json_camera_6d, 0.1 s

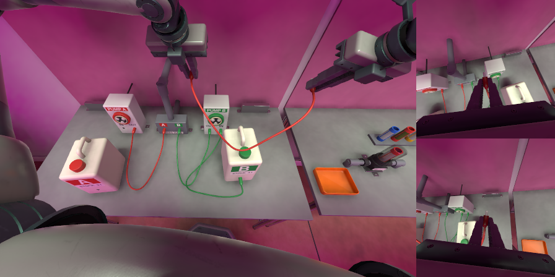R 307 -153 465, -18 7 98, 96 23 16, 14. L -51 -202 500, 11 11 99, 99 6 -12, 14. Base. Camera 728, 0 -57 -82
{"right": {"position": [0.307, -0.153, 0.465], "rotation": [0.219, -0.970, 0.107, 0.960, 0.234, 0.156], "gripper": 0.014}, "left": {"position": [-0.051, -0.202, 0.500], "rotation": [0.072, -0.992, 0.102, 0.991, 0.060, -0.121], "gripper": 0.014}, "base": [0.000, 0.000, 0.000]}

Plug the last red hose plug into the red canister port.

{"right": {"position": [0.308, -0.152, 0.463], "rotation": [0.219, -0.970, 0.105, 0.960, 0.234, 0.156], "gripper": 0.000}, "left": {"position": [-0.050, -0.201, 0.498], "rotation": [0.073, -0.992, 0.100, 0.991, 0.061, -0.122], "gripper": 0.000}, "base": [-0.026, 0.050, 0.077]}
